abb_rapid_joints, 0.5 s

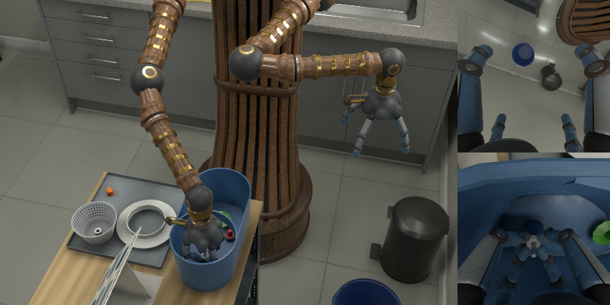R joints 5 78 -112 48 96 -66 -89, 824 -5 79, 0 1 -100, -67 74 1, 25, tips 0 -23 178, 22 0 178, 0 22 179, -23 0 178. L joints -27 89 89 132 -88 -92 -43, 444 481 348, 2 -1 -100, -47 -89 0, 195, tips 0 110 179, 110 0 179, 0 -110 179, -110 0 179. Torso joints 435. Base. Camera 1845 336 1638, -68 -17 -71, -21 98 -3
T_ROB_R: MoveAbsJ [5.0,78.4,-111.7,47.8,96.3,-65.9,-88.7], vmax, fine, tool0;
T_ROB_R: g_MoveTo 24.7;
T_ROB_R: Set_thumb [0.0,-22.8,178.1];
T_ROB_R: Set_index [22.0,-0.1,178.3];
T_ROB_R: Set_middle [0.3,21.5,178.8];
T_ROB_R: Set_ring [-22.6,-0.3,177.9];
T_ROB_L: MoveAbsJ [-27.1,88.8,89.4,132.0,-88.3,-92.1,-42.6], vmax, fine, tool0;
T_ROB_L: g_MoveTo 195.4;
T_ROB_L: Set_thumb [0.0,109.8,178.8];
T_ROB_L: Set_index [109.8,0.0,178.8];
T_ROB_L: Set_middle [0.0,-109.8,178.8];
T_ROB_L: Set_ring [-109.8,0.0,178.8];
Set_torso [435.3];
Set_base [0.0,0.0,0.0];

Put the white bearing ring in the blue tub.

T_ROB_R: MoveAbsJ [8.3,85.1,-111.9,56.3,98.5,-68.7,-85.0], vmax, fine, tool0;
T_ROB_R: g_MoveTo 33.1;
T_ROB_R: Set_thumb [0.0,-26.5,178.1];
T_ROB_R: Set_index [26.4,-0.1,178.2];
T_ROB_R: Set_middle [0.3,26.8,178.7];
T_ROB_R: Set_ring [-25.6,-0.2,177.4];
T_ROB_L: MoveAbsJ [-27.1,88.9,89.2,132.1,-88.5,-92.2,-42.6], vmax, fine, tool0;
Set_torso [433.9];
Set_base [0.0,-0.1,0.0];
